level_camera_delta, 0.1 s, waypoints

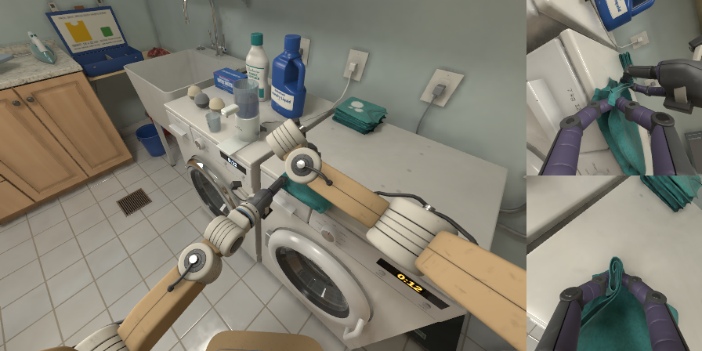R 137 438 494, 37 73 57, 93 -31 -21, 0, tips 0 -7 147, 0 10 148. L 56 449 408, 59 15 80, 36 -93 -10, 0, tips 0 9 144, 0 -7 145. Base. Head 3 46. Camera 478, 0 72 69, 100 0 0

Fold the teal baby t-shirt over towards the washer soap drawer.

R500501499500500500499t500518491i500472485 L500499500500500500524t500512502i500486502 B500500500 E499500
